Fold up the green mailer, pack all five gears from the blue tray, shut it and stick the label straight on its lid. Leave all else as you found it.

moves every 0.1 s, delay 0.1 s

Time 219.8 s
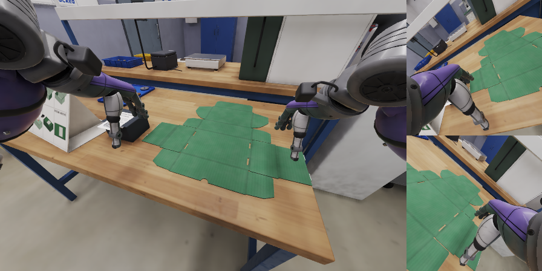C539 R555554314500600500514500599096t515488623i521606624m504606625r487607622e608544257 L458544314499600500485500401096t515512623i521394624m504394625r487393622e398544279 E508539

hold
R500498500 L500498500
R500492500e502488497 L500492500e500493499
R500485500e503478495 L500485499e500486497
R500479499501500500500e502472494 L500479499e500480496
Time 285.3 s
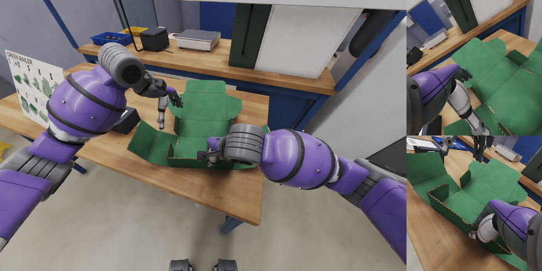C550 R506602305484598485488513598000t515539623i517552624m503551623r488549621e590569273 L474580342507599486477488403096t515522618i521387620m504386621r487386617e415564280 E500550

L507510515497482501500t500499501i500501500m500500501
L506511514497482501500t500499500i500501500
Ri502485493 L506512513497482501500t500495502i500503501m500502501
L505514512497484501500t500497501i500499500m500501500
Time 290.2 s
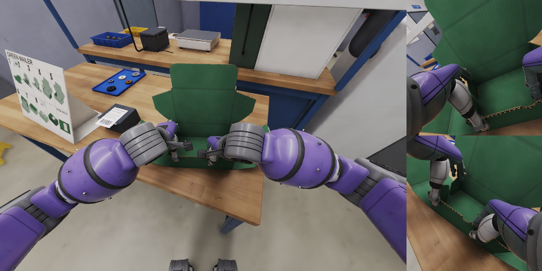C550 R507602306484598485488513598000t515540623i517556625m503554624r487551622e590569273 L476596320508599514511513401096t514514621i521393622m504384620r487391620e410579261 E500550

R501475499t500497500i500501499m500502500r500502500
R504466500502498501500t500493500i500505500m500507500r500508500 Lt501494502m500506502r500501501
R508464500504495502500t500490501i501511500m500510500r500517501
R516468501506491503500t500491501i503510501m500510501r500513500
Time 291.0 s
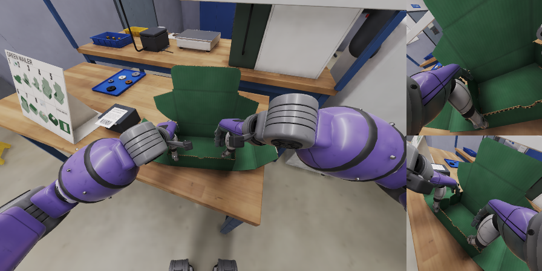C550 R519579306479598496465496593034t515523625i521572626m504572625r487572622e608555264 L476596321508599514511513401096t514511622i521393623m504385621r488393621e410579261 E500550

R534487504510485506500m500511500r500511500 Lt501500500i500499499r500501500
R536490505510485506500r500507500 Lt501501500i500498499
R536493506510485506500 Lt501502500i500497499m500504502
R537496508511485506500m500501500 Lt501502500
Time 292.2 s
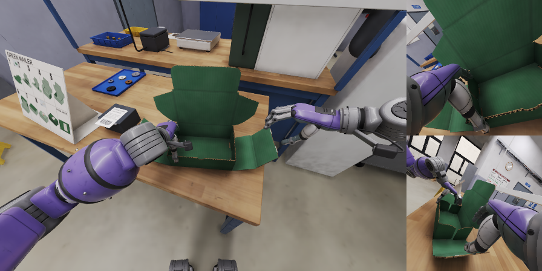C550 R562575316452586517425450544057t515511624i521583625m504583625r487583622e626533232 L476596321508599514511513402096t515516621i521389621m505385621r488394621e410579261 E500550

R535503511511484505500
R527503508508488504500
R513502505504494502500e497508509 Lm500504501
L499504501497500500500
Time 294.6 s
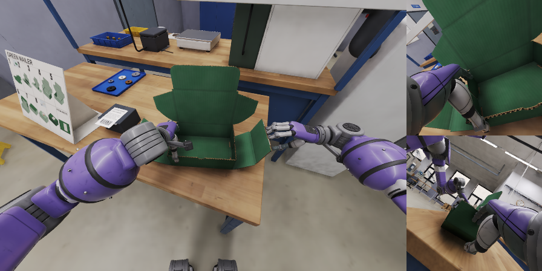C550 R558592321428568509432427508057t515511624i521583625m504583625r487583622e610568247 L476596321508599514511513401096t515516621i521389621m504384621r488394621e410579261 E500550

R467485503500500499500
R466488503500500499500e499500503
R467493503500500499500i500501500e498501505
R467496503500500499500 Le499498502
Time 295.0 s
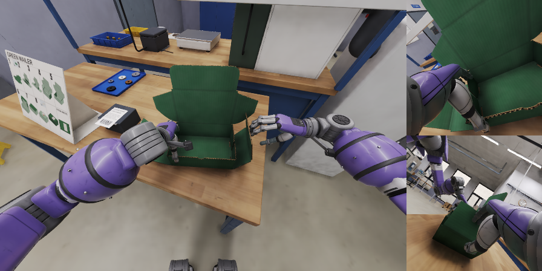C550 R546588322429570508431428508056t515511624i521582625m504583625r487583622e609568248 L476596321508599514511513401096t515516621i521389621m504384621r488394621e410579261 E500550

R467500504500500499500
R467503504500501498500i500502500
R469507503
R473509502500500498500
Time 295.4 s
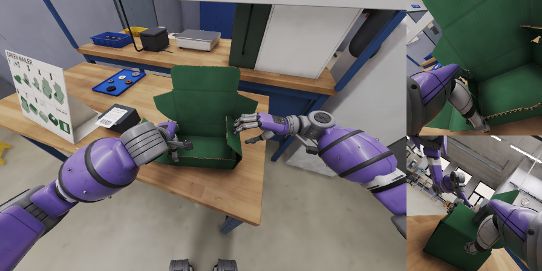C550 R531590324431572509429430509057t515511624i521583625m504583625r487583622e605571251 L476596321508599514511513401096t515516621i521389621m505384621r488394621e410578262 E500550

R480509502499500495500
R488507501499500492500
R493506501499500487500i500499500
R494506501498500483500
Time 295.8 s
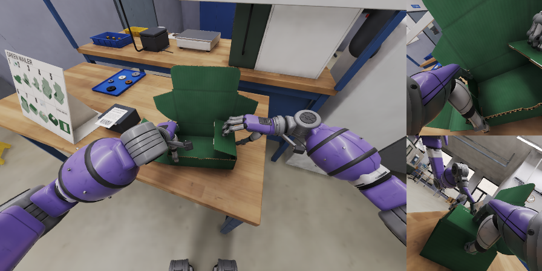C550 R526593324442581507419442510057t515511624i521583625m504583625r487583622e604570255 L476596321507599514511513401096t515516621i521389621m505384621r488394621e410578262 E500550

R493506501497500481500
R494506501498500481500m500500501e503482516
R495507501498500483500e501484515
R496508501498500485500
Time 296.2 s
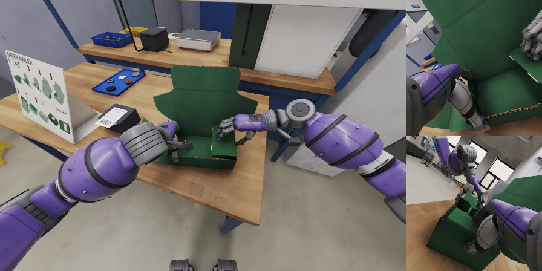C550 R525596324462592505408462511057t515511624i521583625m504583625r487583622e605563261 L476596321508599514511513401096t515516621i521389621m505384621r488394621e410578262 E500550

R496509501498500486500
R496509501499500486500
R497510501499500486500
R497511501498500487500
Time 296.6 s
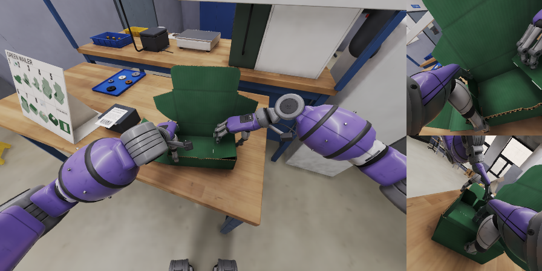C550 R524600324484599502402484512057t515511624i521583625m504583626r487583622e603560266 L476596321508599514511513401096t515516621i521389621m505384621r488394621e410578262 E500550

R497512501498500488500
R498512501499500489500
R499507500499500493500
hold
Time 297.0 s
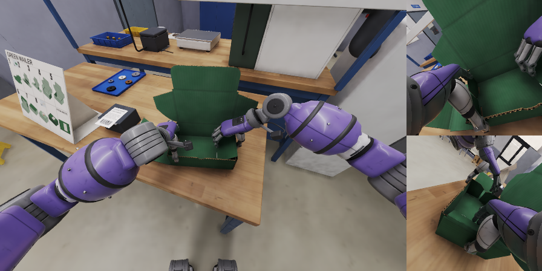C550 R524604324496600500401496512057t515511624i521583625m504583626r487583622e600560270 L476596321508599514511513401096t515516621i521389621m505384621r488394621e410578262 E500550

R500501500m500499499
hold
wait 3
R499502500
hold
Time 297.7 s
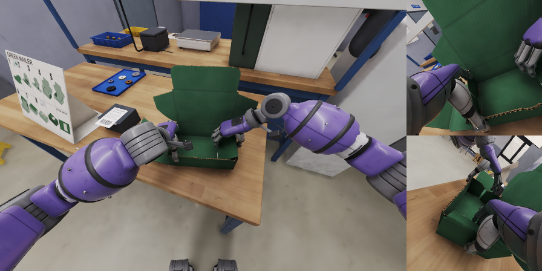C550 R524604324496600500401496512057t515511624i521583625m504583625r487583622e600560271 L476596321508599514511513401096t515516621i521389621m505384621r488394621e410578262 E500550

R500501501
Rm499500501
hold
hold
R500502501507499498500
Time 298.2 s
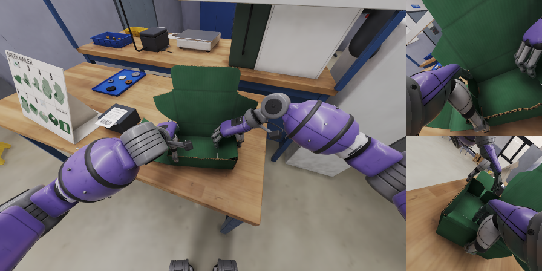C550 R524604325497600501401496512057t515510624i521583625m503583625r487583622e600560271 L476596321508599514511513401096t515516621i521389621m505384621r488394621e410578262 E500550

R500503502514498497500
R500503502517497497500m501500500
R500503503517497497500
R500504503517498497500
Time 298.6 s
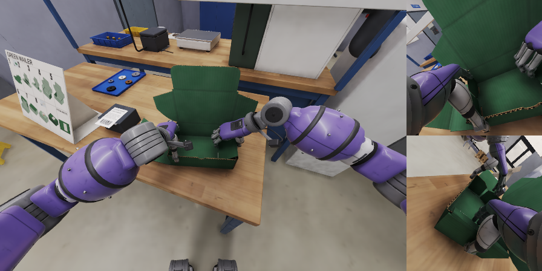C550 R524605326501597525400499508058t515510624i521584625m504583626r487583622e602560267 L476596321508599514511513401096t516516621i521389621m505384621r488394621e410578262 E500550

R501504503517498497500
R501503503517497497500
R501504503517497497500
R500505503517498497500
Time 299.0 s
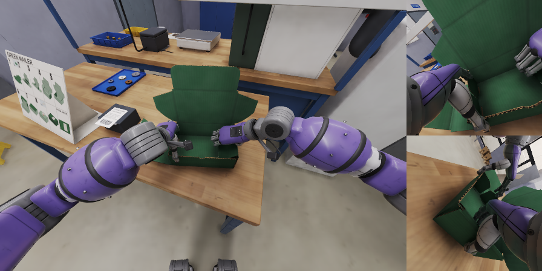C550 R524605329503587549400502504059t514510624i521585625m504583626r487583622e605562263 L476596321508599513511513401096t516516621i521389621m505384621r488394621e410578262 E500550

R501507502515498498500i499499500m500497499r500497500
R503509501510499499500i499499500m500495499r500495500
R506512500i499499500m500493500r500493500
R506510501t502508500i499495500m500499500r500498500
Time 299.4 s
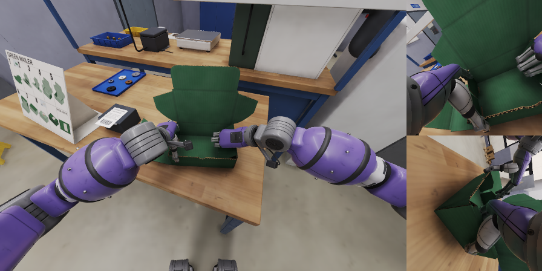C550 R526607329504582558400503502057t514510624i521586625m504579625r487577622e607563259 L476596321508599513511513401096t516516621i521389621m505384621r488394621e410578262 E500550

R506507501t501510500i500494500
R505505500t500511500i500494500m500500499r500500499
R506504500t499508500i500492500m500496500r500498500
R505502500t501508499i500492500m500495500r500497500
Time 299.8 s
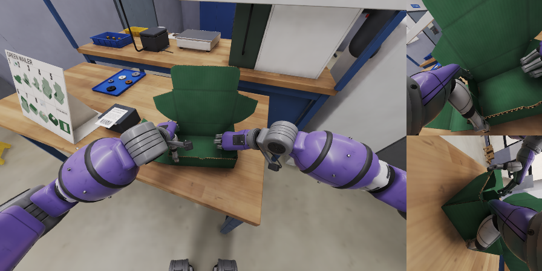C550 R528609329504581559400503503042t514523624i521582625m504578625r487576621e608562257 L476596321508599513511513401096t516516621i521389621m505384621r488394621e410578262 E500550

R504501501t501508498i500490499m500494500r500496500
R503501501t501508498i500489499m500494499r500496500
R502501500500500499500t501508498i500489499m500494499r500496500
R502501500t501509498i500489499m500494499r500497500
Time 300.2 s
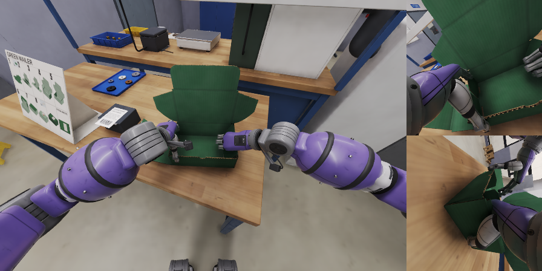C550 R528609329504581559400503503034t515528623i521578625m504574625r487572621e608562257 L477596321508599513511512401096t516516621i521389621m506384621r488394621e410578262 E500550

R503502500t501510498i499489498m500494499r500498500
Rt501511497i499488498m500494499r500498500
R502501500t502512497i499487498m500493499r500498500
R502504500t502513497i500486498r500498500
